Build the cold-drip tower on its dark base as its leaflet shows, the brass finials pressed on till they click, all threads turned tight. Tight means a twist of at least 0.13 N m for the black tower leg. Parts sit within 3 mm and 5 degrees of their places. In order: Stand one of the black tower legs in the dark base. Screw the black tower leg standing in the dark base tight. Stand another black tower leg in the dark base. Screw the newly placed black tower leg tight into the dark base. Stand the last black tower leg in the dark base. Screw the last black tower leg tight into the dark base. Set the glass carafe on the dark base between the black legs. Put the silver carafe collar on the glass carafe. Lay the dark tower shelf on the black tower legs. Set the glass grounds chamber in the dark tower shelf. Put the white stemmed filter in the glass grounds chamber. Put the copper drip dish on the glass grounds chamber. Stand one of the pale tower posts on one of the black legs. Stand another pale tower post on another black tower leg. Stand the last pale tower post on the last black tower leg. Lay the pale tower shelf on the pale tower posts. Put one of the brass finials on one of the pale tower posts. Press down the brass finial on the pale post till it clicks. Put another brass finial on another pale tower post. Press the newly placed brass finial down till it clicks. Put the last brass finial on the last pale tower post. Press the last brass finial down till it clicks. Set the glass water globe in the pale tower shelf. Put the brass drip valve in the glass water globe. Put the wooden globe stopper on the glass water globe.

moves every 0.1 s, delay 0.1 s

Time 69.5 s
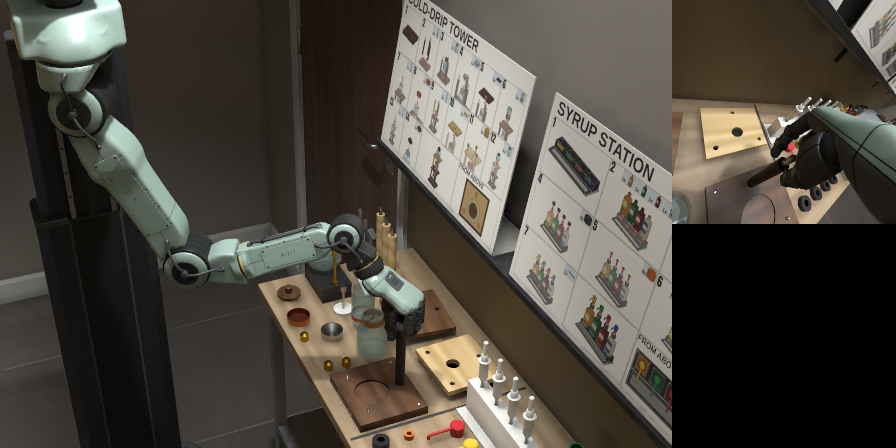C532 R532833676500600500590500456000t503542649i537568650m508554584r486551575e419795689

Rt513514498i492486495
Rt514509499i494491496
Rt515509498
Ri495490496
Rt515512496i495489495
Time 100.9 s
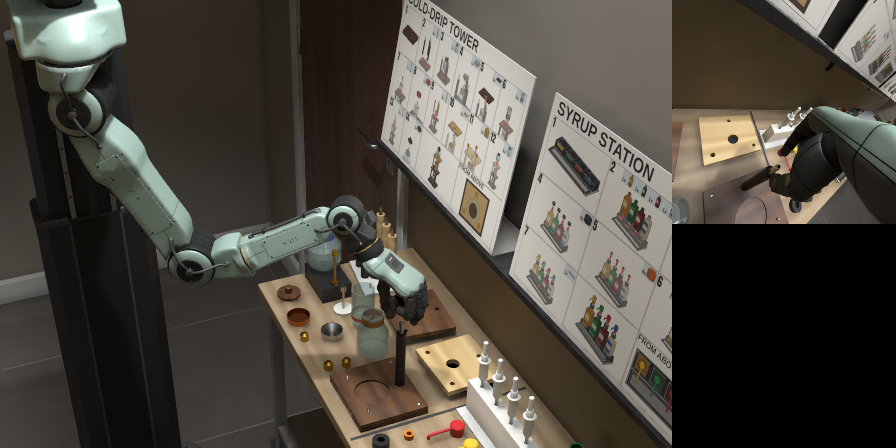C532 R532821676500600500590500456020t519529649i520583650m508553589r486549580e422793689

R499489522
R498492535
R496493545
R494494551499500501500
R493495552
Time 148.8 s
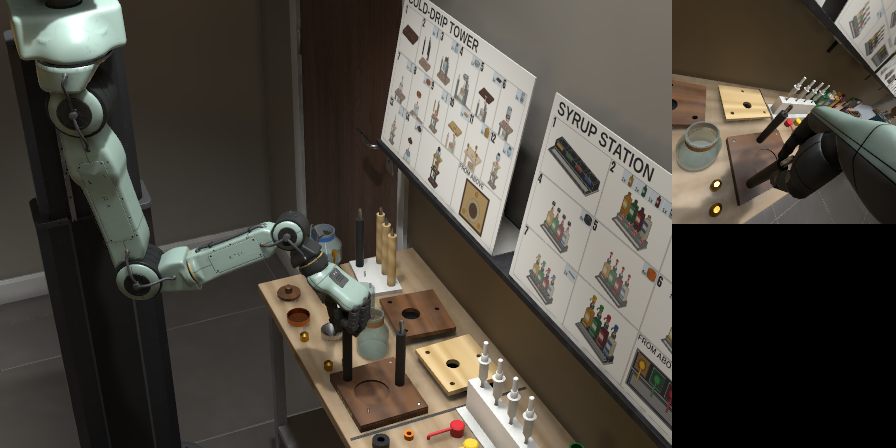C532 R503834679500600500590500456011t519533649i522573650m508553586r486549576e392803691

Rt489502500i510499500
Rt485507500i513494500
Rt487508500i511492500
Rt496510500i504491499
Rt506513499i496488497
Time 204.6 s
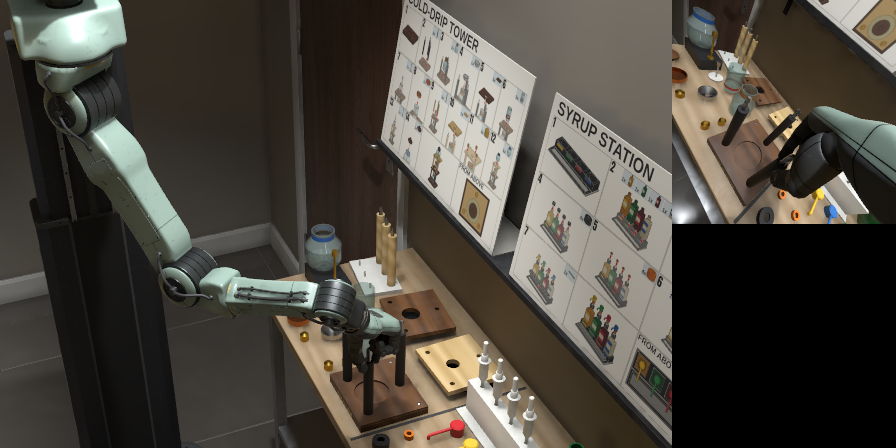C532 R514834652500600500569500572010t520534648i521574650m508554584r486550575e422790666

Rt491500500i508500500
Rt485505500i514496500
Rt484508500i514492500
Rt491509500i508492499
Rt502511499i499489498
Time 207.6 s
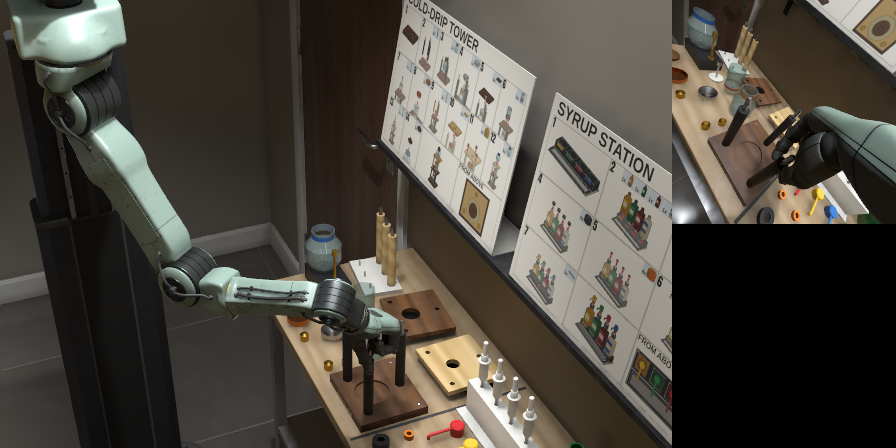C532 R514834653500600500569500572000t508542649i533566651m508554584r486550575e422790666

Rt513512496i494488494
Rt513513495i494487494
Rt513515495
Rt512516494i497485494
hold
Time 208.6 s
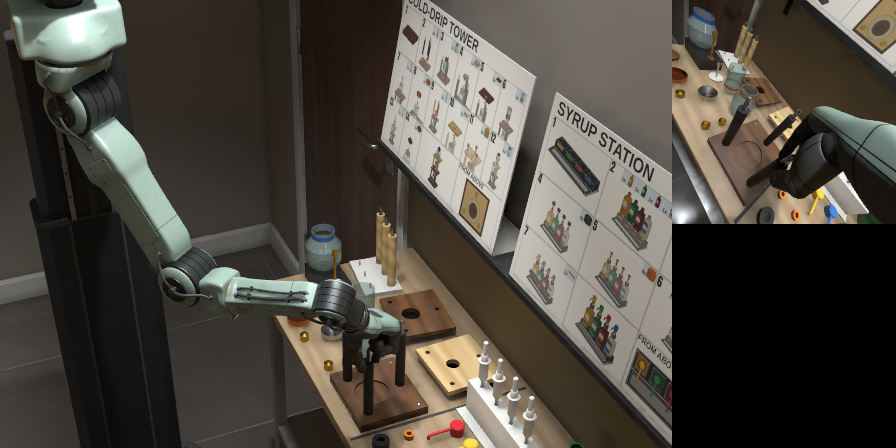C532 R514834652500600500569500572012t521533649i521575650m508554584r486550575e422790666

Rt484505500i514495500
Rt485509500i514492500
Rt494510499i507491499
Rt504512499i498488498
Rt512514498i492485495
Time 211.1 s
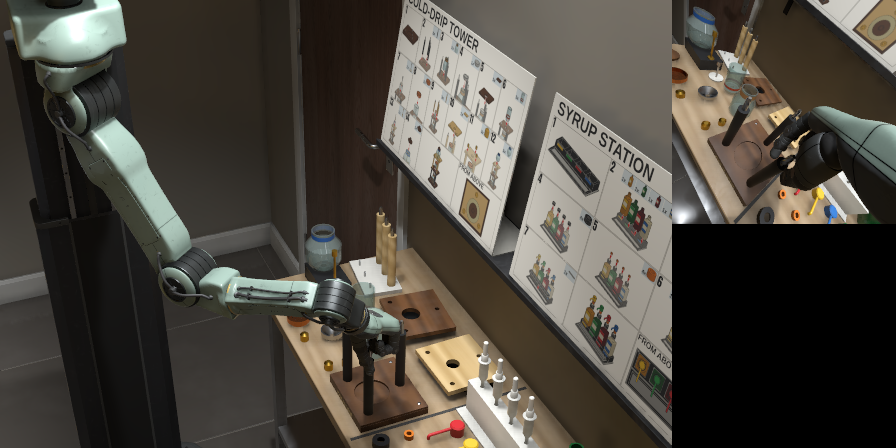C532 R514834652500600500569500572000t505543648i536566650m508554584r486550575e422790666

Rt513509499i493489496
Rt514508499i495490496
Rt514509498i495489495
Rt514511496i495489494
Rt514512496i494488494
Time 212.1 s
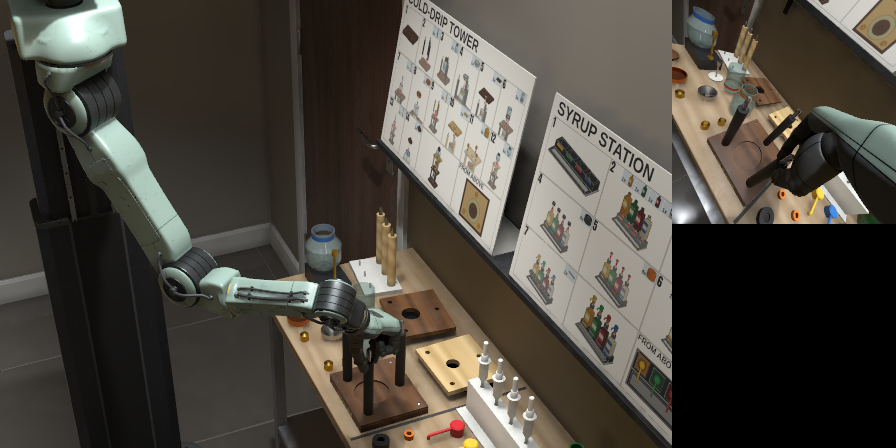C532 R514834652500600500569500572007t519537649i523571650m508554584r486550575e422790666

Rt501496499i498505500
hold
Rt495498500i505503500
Rt488501500i511499500
Rt484506500i515494500
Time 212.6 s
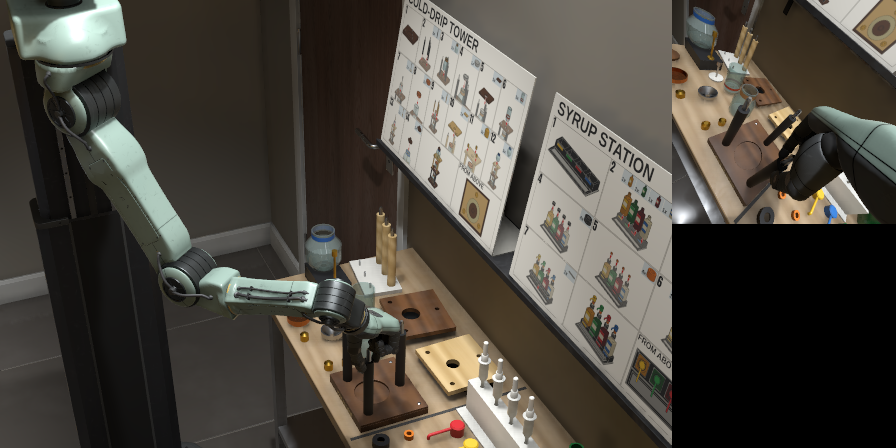C532 R514834652500600500569500572013t518533648i523576650m508554584r486550575e422790666

Rt486508500i512492500
Rt495510500i504490499
Rt506513499i496487497
Rt512515498i492484495
Rt514509499i493489496
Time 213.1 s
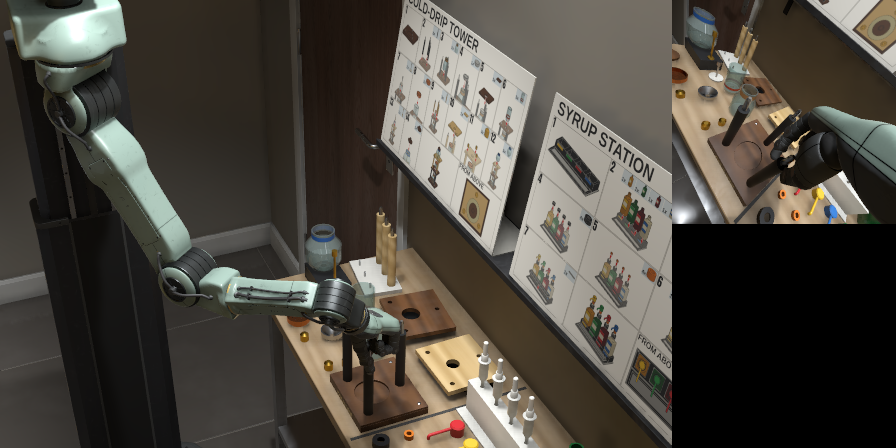C532 R514834652500600500569500572000t506544648i535565650m508554584r486550575e422790666

hold
Rt514509498
Rt514510497i495489495
Rt514512496i494488494
Rt515513496i494488494
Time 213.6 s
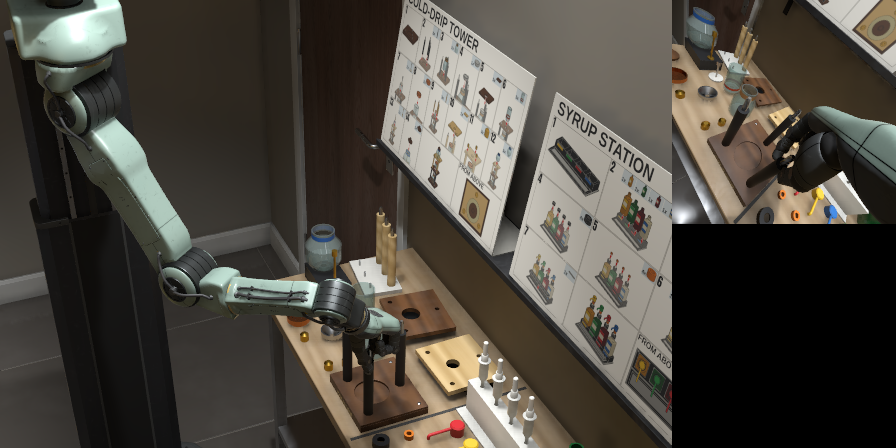C532 R514834652500600500569500572002t510540649i531568651m508554584r486550575e422790666

Rt514514495i494486494
Rt513516495i496485494
hold
Rt504500500i499501500
Rt502497499i500504500
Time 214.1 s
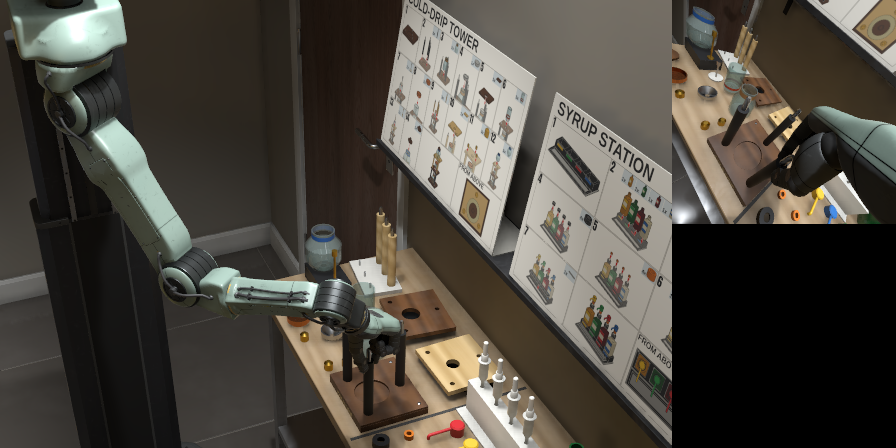C532 R514834652500600500569500572007t520536649i521571650m508554584r486550575e422790666

Rt501496499i499505500
Rt498497499i502503499
Rt491500500i508500500
Rt485504500i514496500
Rt484508500i514492500
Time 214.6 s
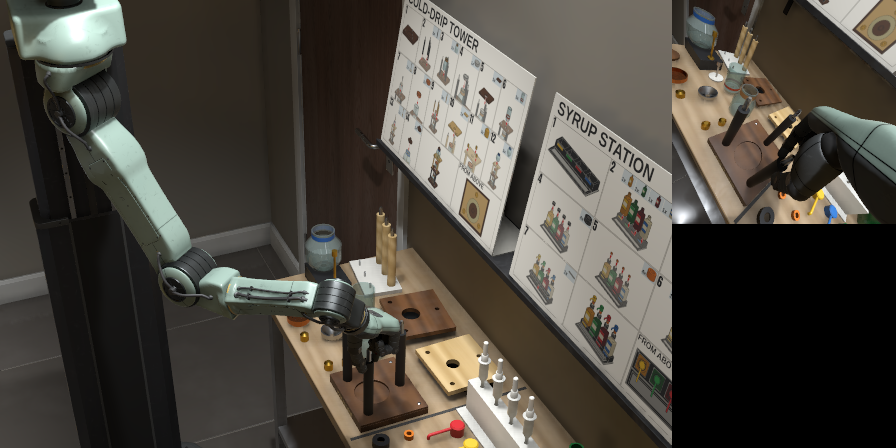C532 R514834652500600500569500572013t515533648i526576650m508554584r486550575e422790666

Rt491509500i508491499
Rt502512500i499489498
Rt511514499i493486496
Rt513514498i492485495
Rt514508499i494489496
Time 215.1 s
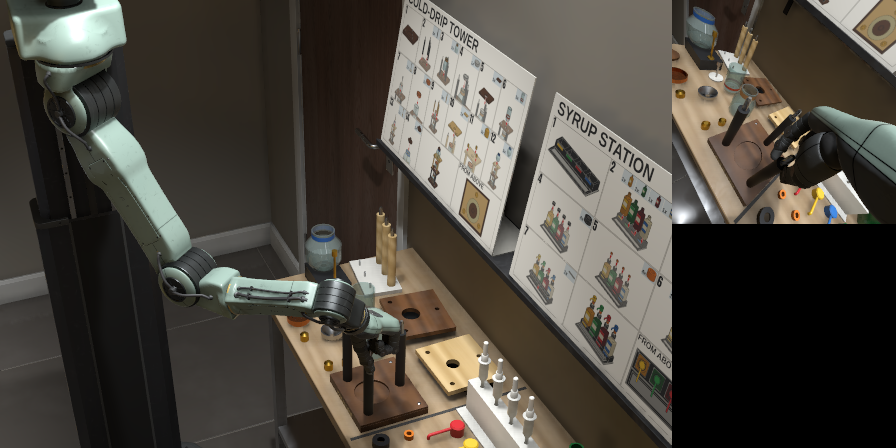C532 R514834652500600500569500572000t506544649i534565650m508554584r486550575e422790666

hold
Rt514509497i494489495
Rt514511497i494489495
Rt514512495i493488494
Rt514514495i494487494
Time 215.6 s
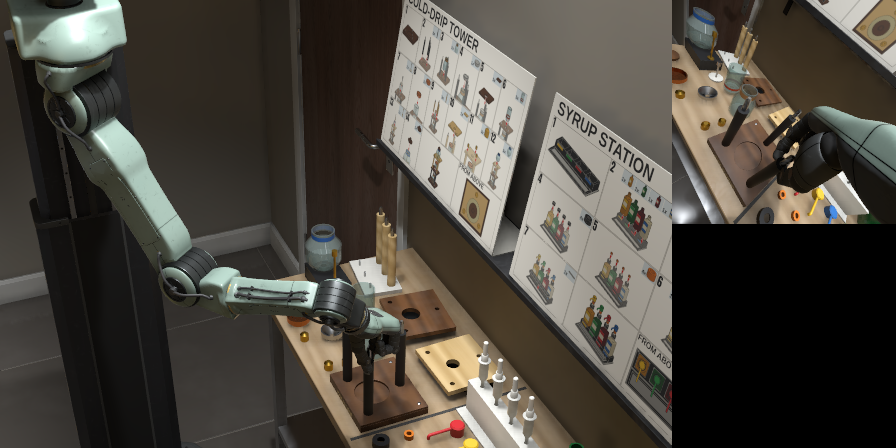C532 R514834653500600500569500572003t510539649i530568650m508554584r486550575e422790666

Rt514516495i495486494
Rt512517495
Ri500485495
Rt503499499i499503500
Rt502496499i499505500
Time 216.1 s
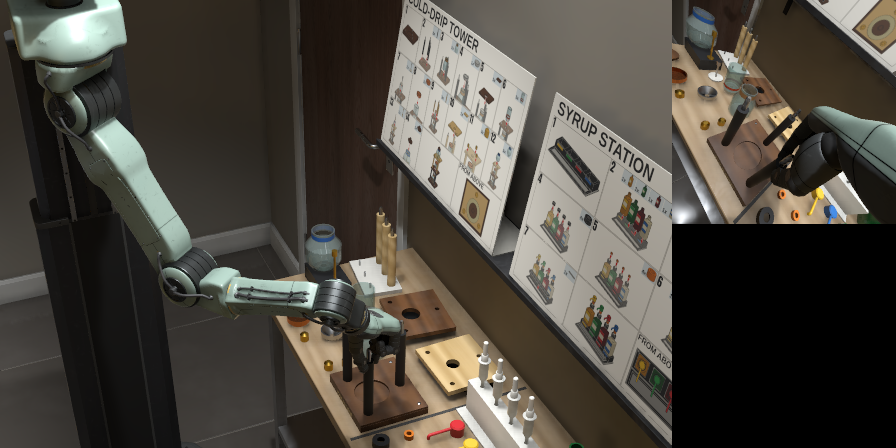C532 R514834652500600500569500572007t520536649i521571650m508554584r486550575e422790666

Rt500496500i500505500
Rt494498500i506502500
Rt487502500i512498500
Rt484507500i515493500
Rt488509500i511492500
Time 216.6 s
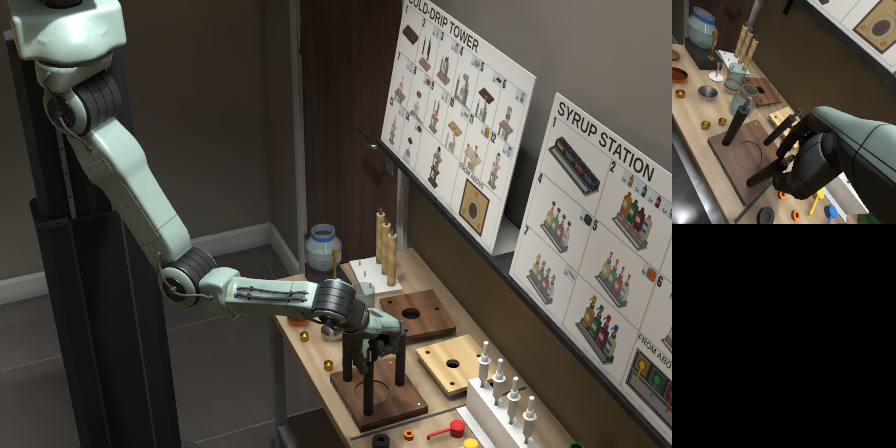C532 R514834652500600500569500572012t512534649i530575650m508554584r486550575e422790666

Rt498510500i503490499
Rt507513499i495487497
Rt512515498i491484495
Rt513509499i493489496
Rt513509499
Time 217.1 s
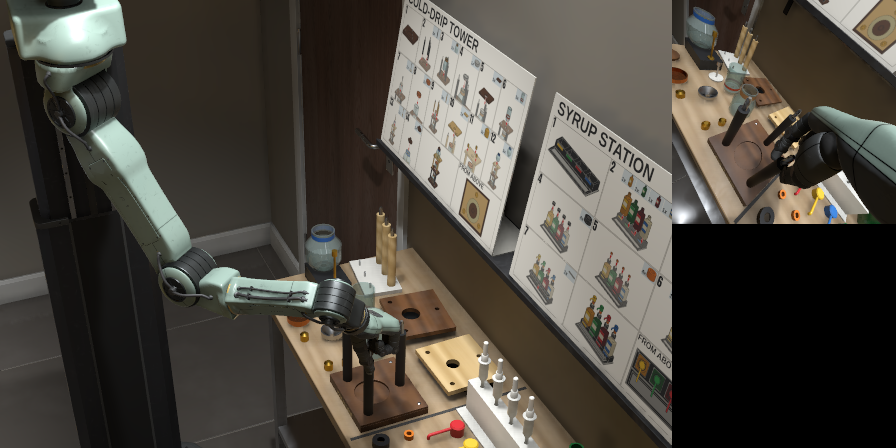C532 R514834652499600500569500572000t506543649i534565650m508554584r486550575e422790666

Rt514509498i495489495
Rt514511496i495489494
Rt514512496i494488494
Rt514514495i494487494
Rt513515495i495486494
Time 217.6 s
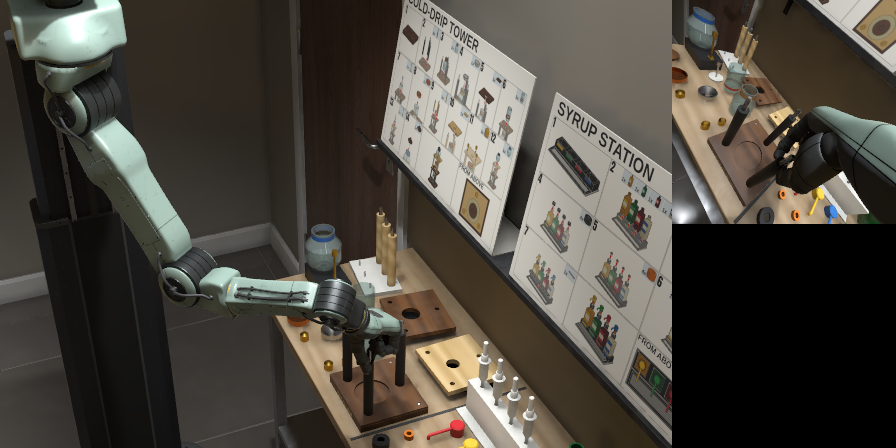C532 R514834652500600500569500572004t512538649i529569650m508554584r486550575e422790666

Rt512516494i496485494
hold
Rt504500499i498501500
Rt501497500i499505500
Rt500496500i499505500
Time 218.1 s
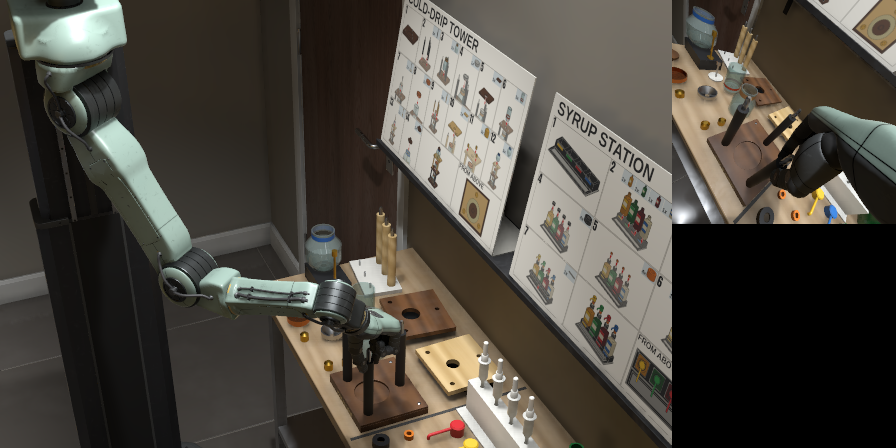C532 R514834652500600500569500572009t520535649i521572650m508554584r486550575e422790666

Rt496497500i503503500
Rt490500500i510499500
Rt485505500i515495500
Rt485509500i513492500
Rt493510499i506491499
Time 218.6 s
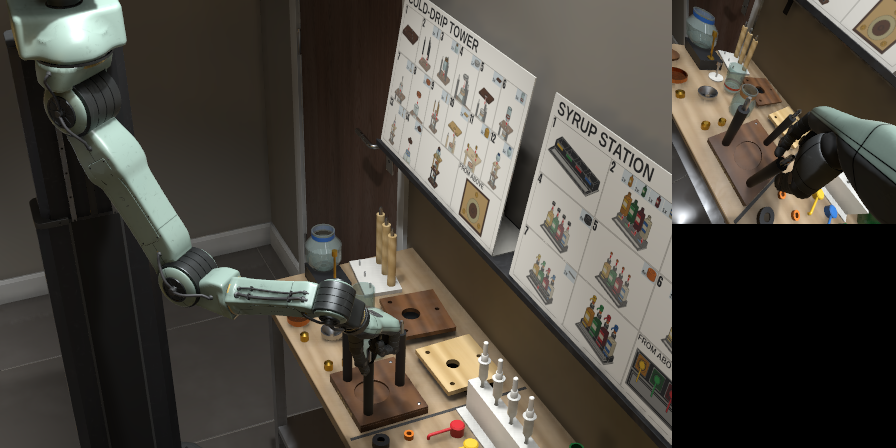C532 R514834652500600500569500572010t509535649i533573650m508554584r486550575e422790666

Rt504512499i498488497
Rt512515498i493485495
Rt514509499i493488496
Rt513508499
Rt514508499i494490496
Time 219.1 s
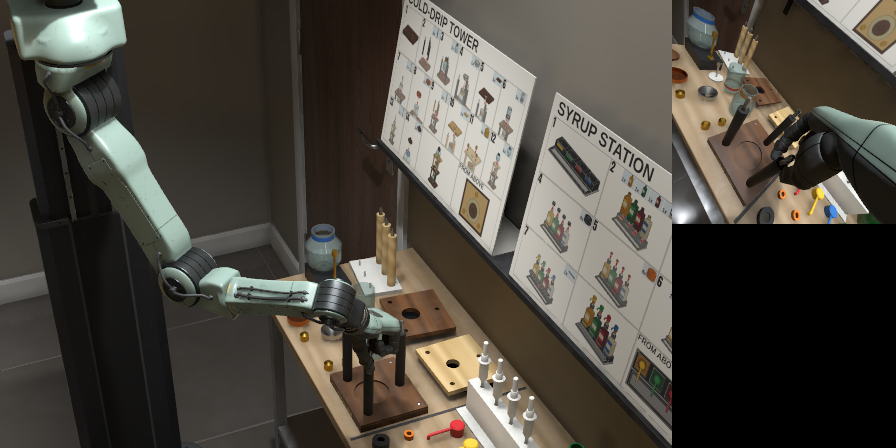C532 R514834652500600500569500572000t507543649i534565650m508554584r486550575e422790666

Rt513510498i493489495
Rt513511496
Rt514513495i494488494
Rt514514495i495487494
Rt513516495
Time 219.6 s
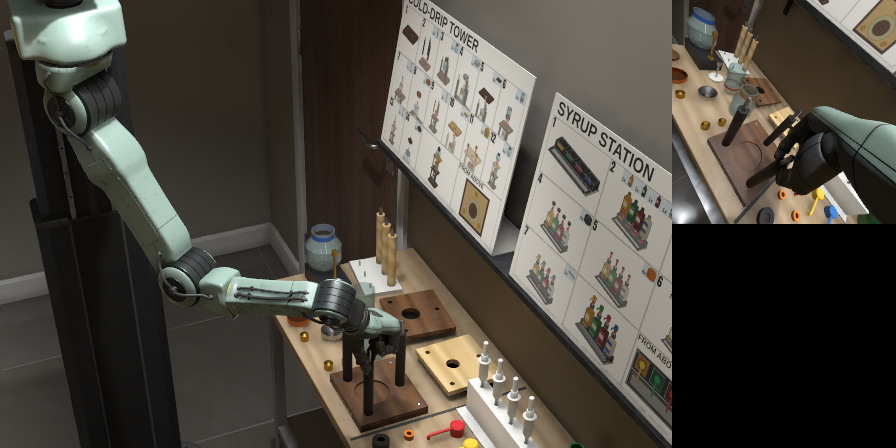C532 R514834653500600500569500572005t512538649i527569650m508554584r486550575e422790666

Rt512517495i498485495
Rt505500500i497501500
Rt503498500i498503500
Rt502495499i498505499
Rt499496499i501503499
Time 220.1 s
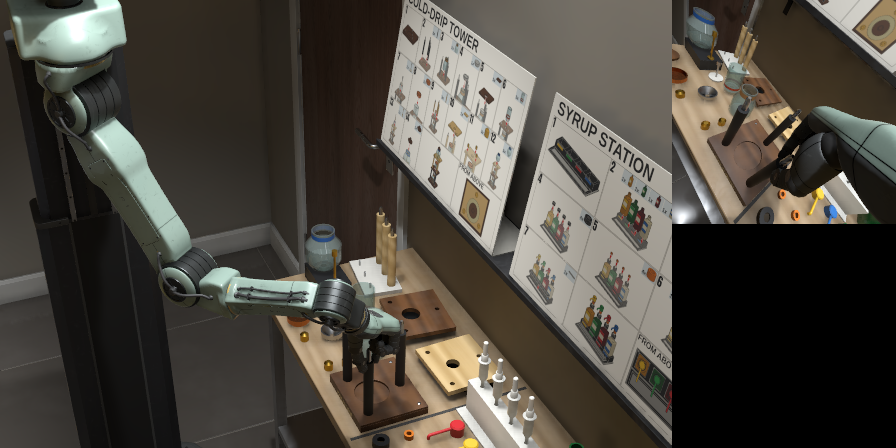C532 R514834652500600500569500572010t520535649i521574651m508554584r486550575e422790666

Rt493499500i507501500
Rt486504500i513497500
Rt484508500i514493500
Rt489509500i509491500
Rt500511500i501490499
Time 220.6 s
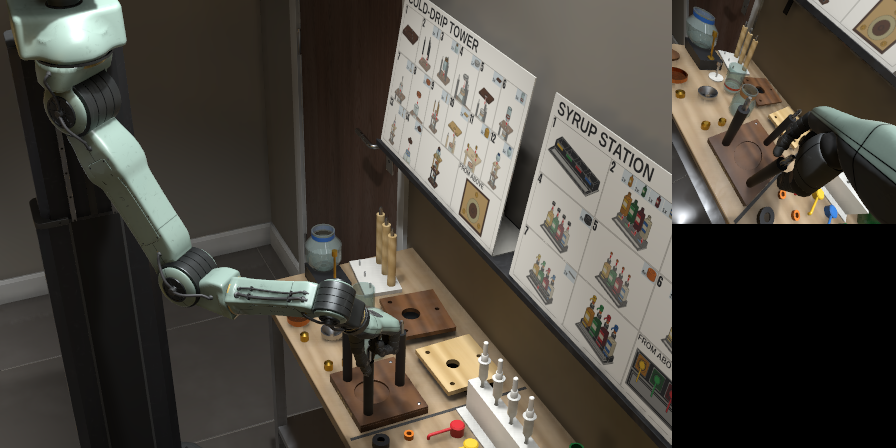C532 R514834652500600500569500572007t506537649i535572650m508554584r486550575e422790666

Rt509514499i494486497
Rt513515498i492485495
Rt514508499i494489496
Rt514508498
Ri495489495
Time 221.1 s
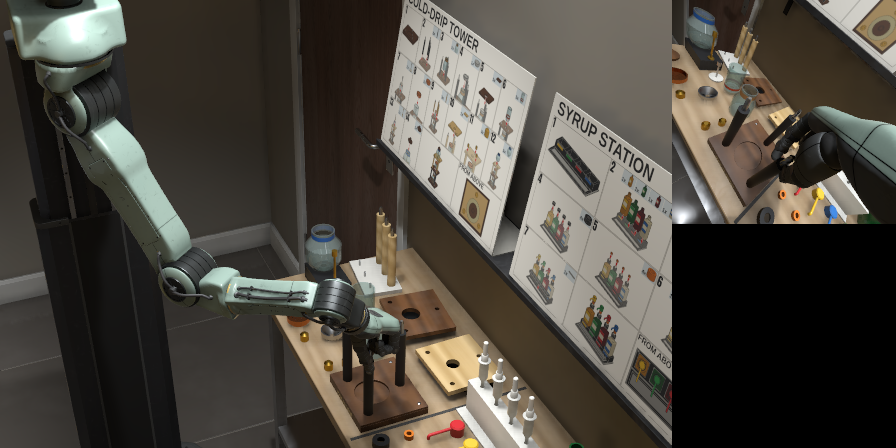C532 R514834653500600500569500572000t508544649i533566650m508554584r486550575e422790666

Rt514510497i494489495
Rt514511496i493489494
Rt516512496i494488494
Rt516513495i495487494
hold
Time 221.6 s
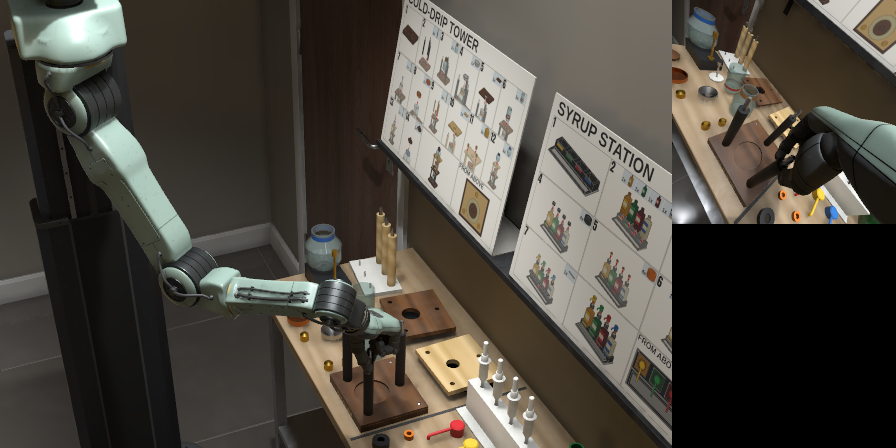C532 R514834653499600500569500572003t509540648i526569650m508554584r486550575e422790666

Rt515515496
Rt510496501i498503500
Rt508493501i498506500
Rt507492501i498506500
Rt498497500i504503500
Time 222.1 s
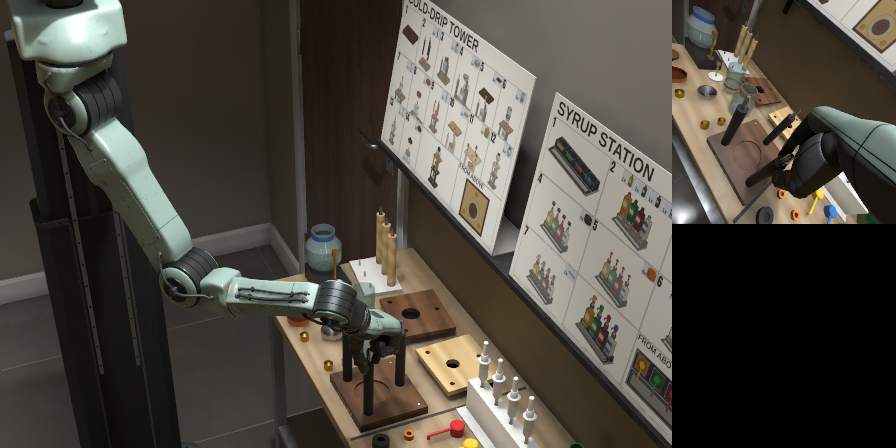C532 R514834652500600500569500572011t519534649i521574650m508554584r486550575e422790666

Rt489501500i511499500
Rt484506500i515494500
Rt486508500i512492500
Rt495510499i504491499
Rt506513499i496487497
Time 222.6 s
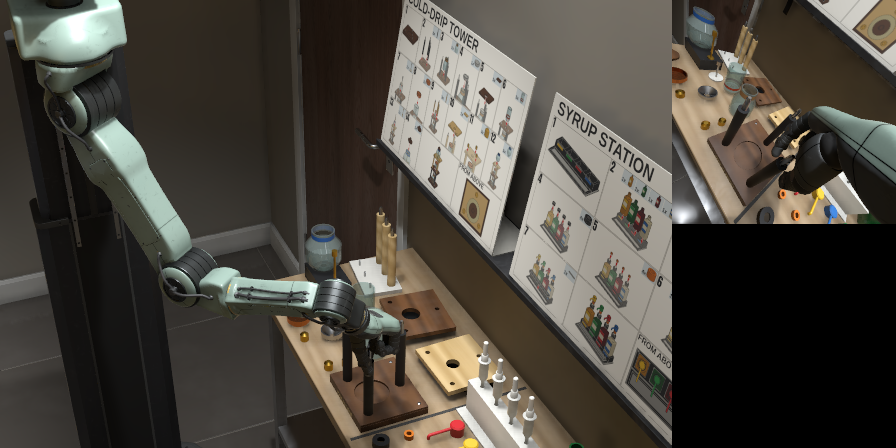C532 R514834652500600500569500572005t504538649i537570650m508554584r486550575e422790666

Rt512515498i492484495
Rt514509500i494489497
Rt514509499
Rt514509498i495490495
Rt515510497i494489494
Ri493489494
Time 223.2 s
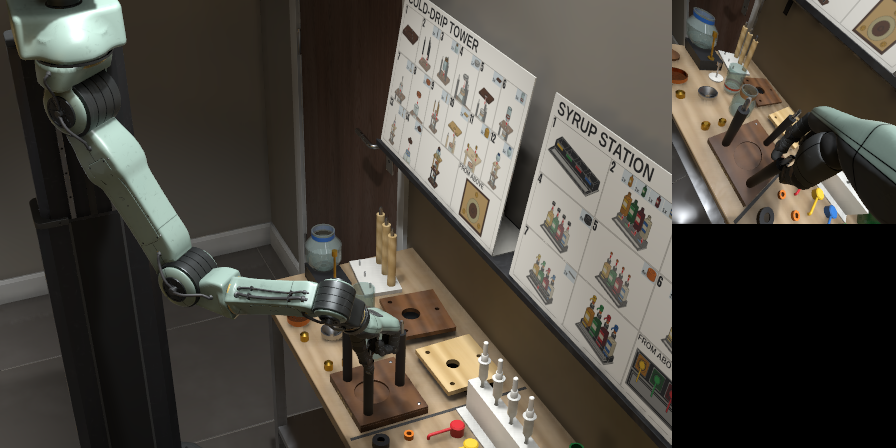C532 R514833652500600500569500572000t507543649i533566650m508554584r486550575e422790666

Rt516511496i493489494
Rt517512496i494488495
Rt518513496
hold
Rt511513496i500486495
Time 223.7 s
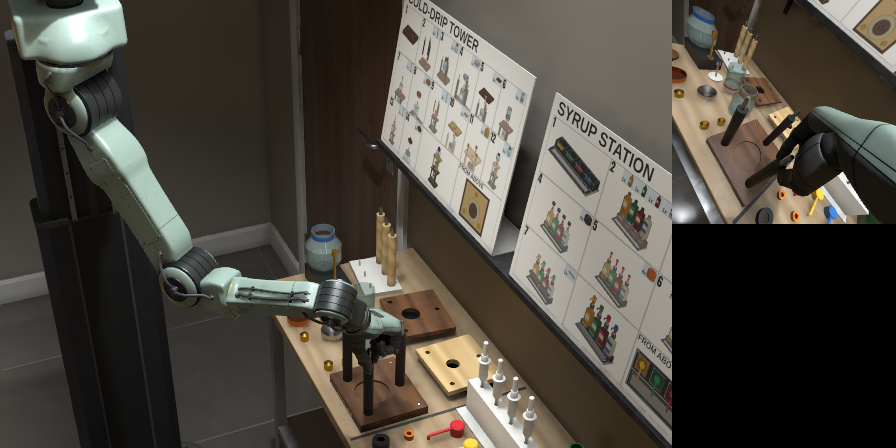C532 R515834652500600500569500572002t511540647i524570650m508554584r486550575e422790666

Rt509505499i500493498
Rt508494501i498503500
Rt509491501i499507500
hold
Rt502497500i500503500
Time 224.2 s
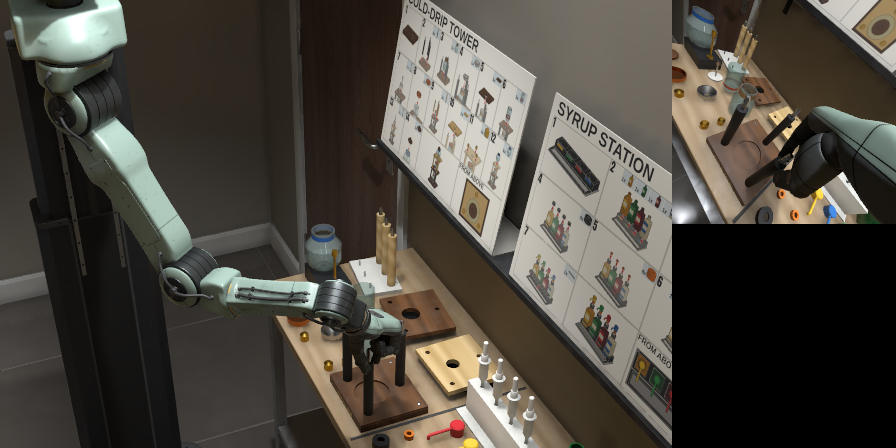C532 R514834652500600500569500572010t518535648i521574650m508554584r486550575e422790666

Rt499499500
Ri501500500
Rt500501500i500501500
Rt499502500i499502500m500499504r500499503
Rm499498505r500499505
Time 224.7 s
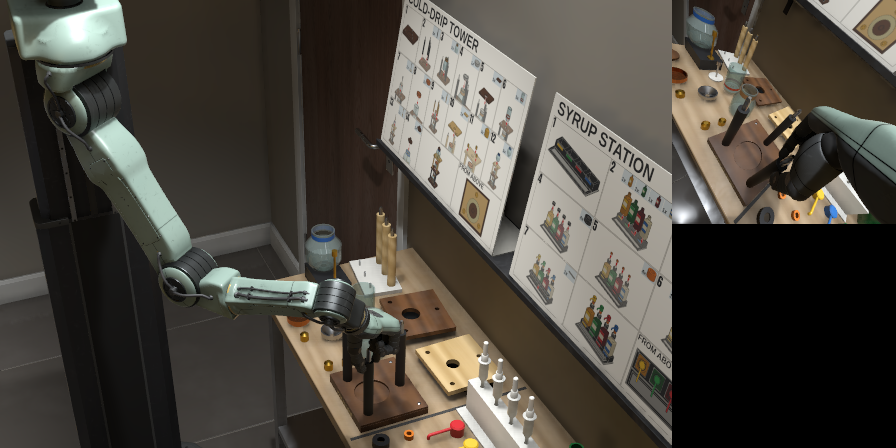C532 R514834652500600500569500572014t520532648i522577650m508554584r486550575e422790666

Rt499499500i499503500r500499504
R500493500t500495500i499506500
R500485500t500492500i499509500
R500478500t500490500i499511500
R499475500t500489500i499511500
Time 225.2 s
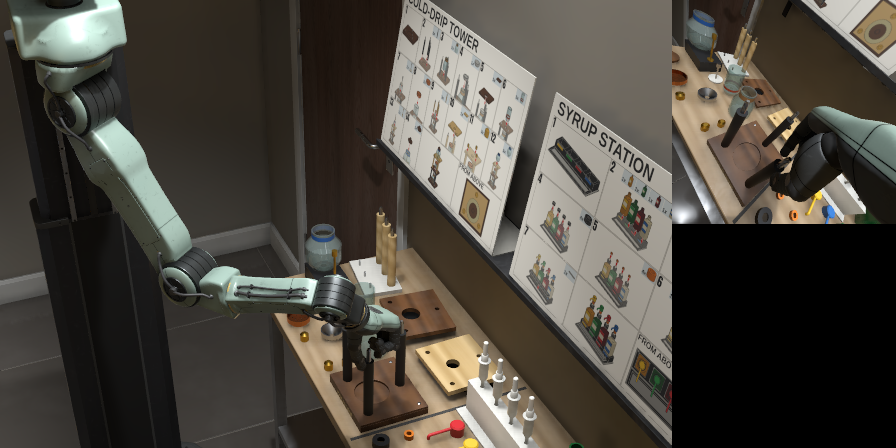C532 R514830652500600500570500572019t519529648i520583650m508552589r486549580e422790666

R500475501t500488500i499511500
R501477503i500507500
R502481514
R504487528500500500500
R506493541
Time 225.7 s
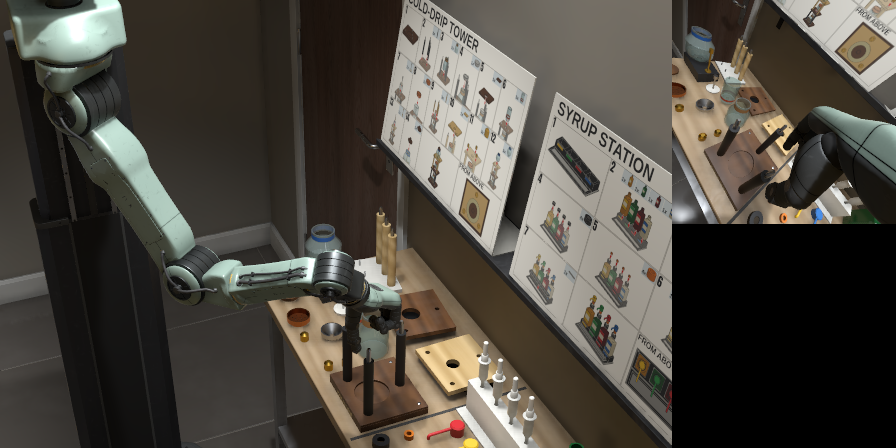C532 R515818655500600500570500572041t519515648i519597650m507552589r486549580e425788666

R507499549
R507506551
R508511551
R507517549
R505523546
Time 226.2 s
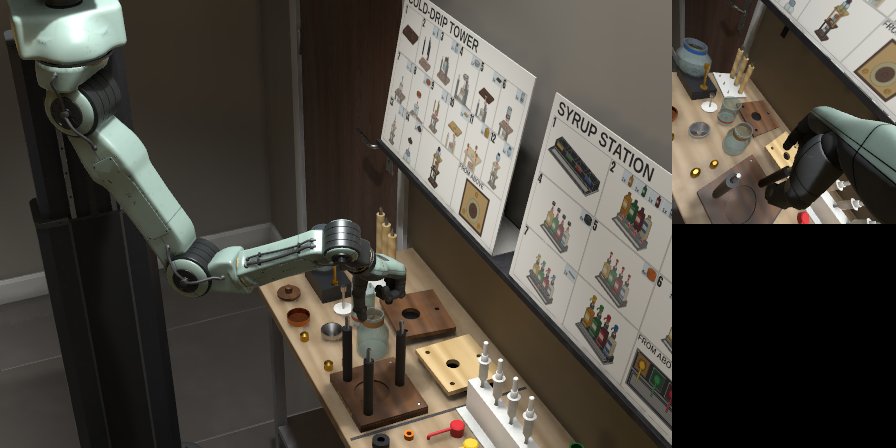C532 R518818681499600500570501572041t519514648i520597650m507552589r486549580e424791677

R502528544
R499530541
R497528534
R495525527
R496519519
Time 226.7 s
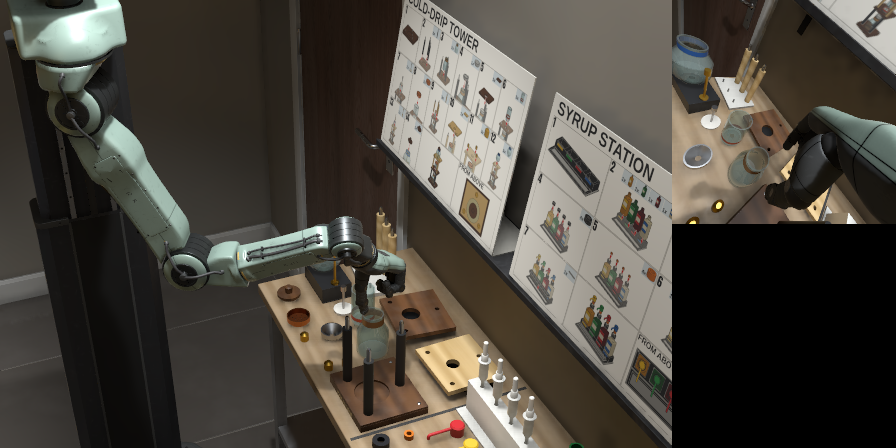C532 R519833704499600500570501572041t519514648i520597650m507552589r486549580e419795687

R497514511
R499507505
R500503501500500499500
hold
hold
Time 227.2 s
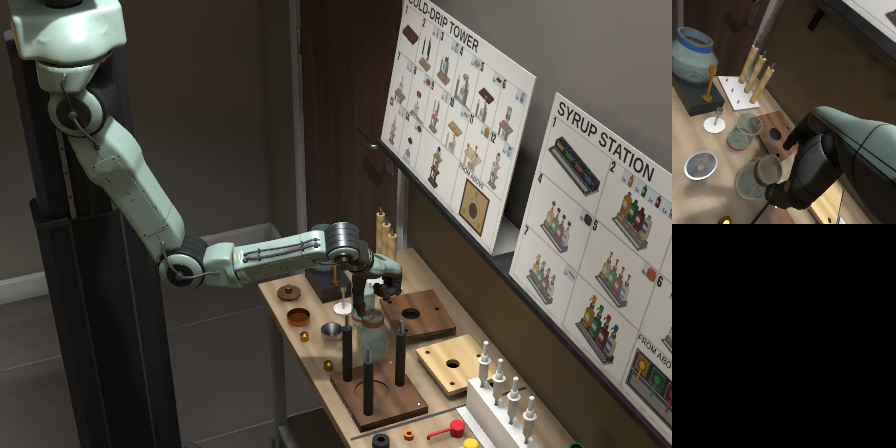C532 R518839710500600500570500572041t519514648i520597650m507552589r486549580e416796689

hold
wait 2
R500506500
R500513501
R499517502
R500517501
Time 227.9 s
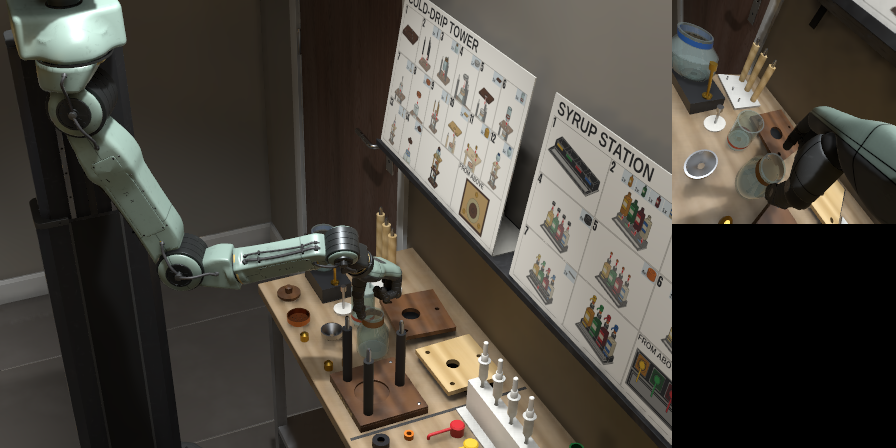C532 R518842710500600500570500572041t519514648i520597650m507552589r486549580e415796689

R500515500
R500511500
hold
R499501500
hold
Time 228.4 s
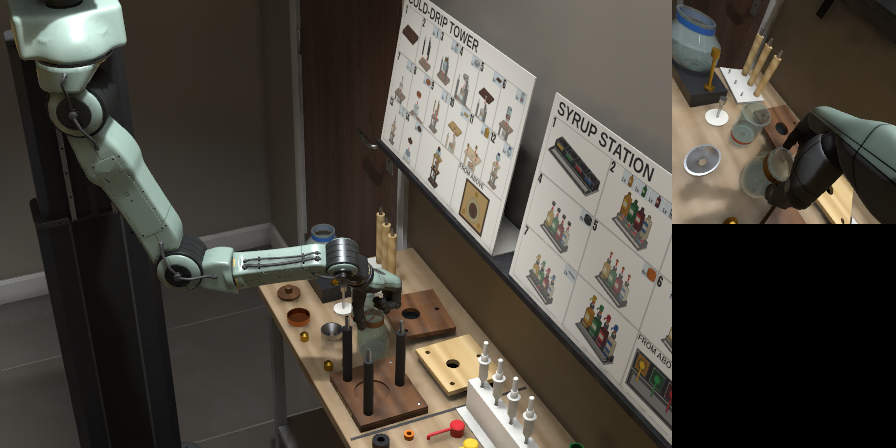C532 R518849711500600500570500572041t519514648i520597650m507552589r486549580e415797689

hold
Rt500503500i500498500
Rt500507500i500495500
hold
R500500500i500495500
Rt501503500i500495500
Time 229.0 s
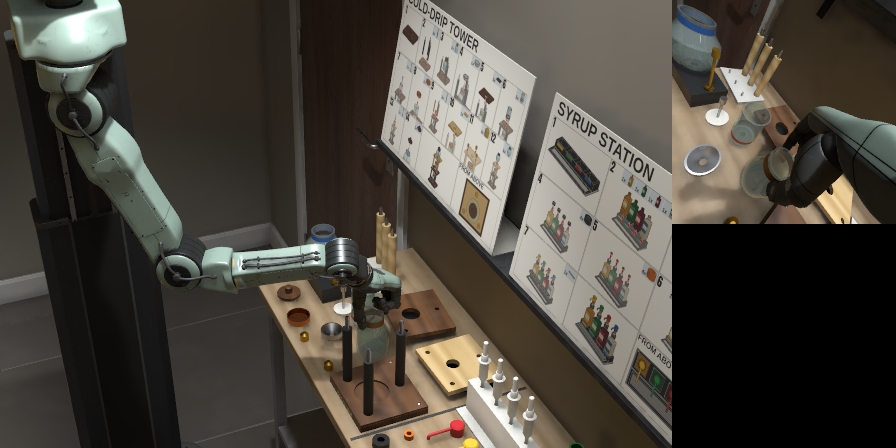C532 R518849711500600500570500572034t519520648i520594650m507552589r486549580e414797689

Rt501503500i500495500m500501500
Rt500498500i500495500
Ri500495500
Rt500501500i500499500
Rt500505500i500496499r500500499
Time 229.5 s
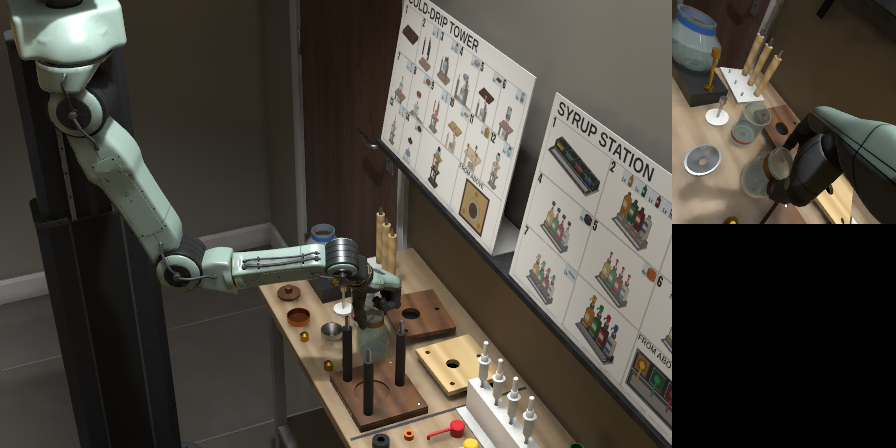C532 R518849711500600500570500572032t519520648i520588650m508553589r486549580e415797689

Rt501510499i501492498m500500496r500500496
Rt501511499i501490498
Rr500500496
Ri501490499m500500496r500500497
Rr500500497
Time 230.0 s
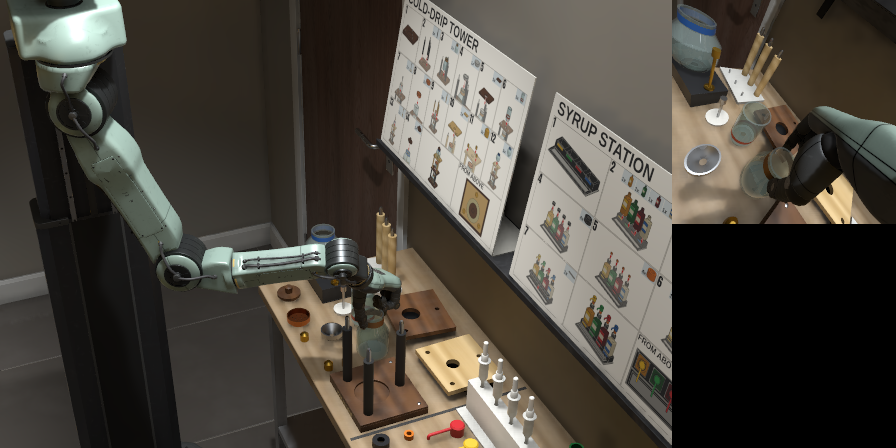C532 R518849711500600500570500572028t519522649i520587650m508553585r486549575e415797689

Rm500500496r500501497
Ri501490498m500500496r500501497
R500499500
R500492500m501500497r500501497
R500483500t500510498m501501497r500501497
